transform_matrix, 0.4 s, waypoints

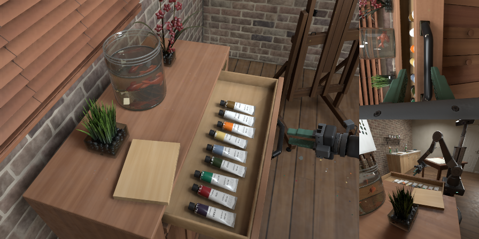R 214 -474 919, 95 -19 -26, -28 -8 -96, 37. Camera 318 196 1634, 26 -65 -72, -94 -33 -5
matrix: -0.159 -0.281 0.946 0.214 -0.979 -0.076 -0.188 -0.474 0.125 -0.957 -0.263 0.919; gripper: 0.037

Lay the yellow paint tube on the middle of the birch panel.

matrix: 0.079 -0.437 0.896 0.243 -0.885 -0.444 -0.138 -0.471 0.458 -0.782 -0.421 0.961; gripper: 0.040
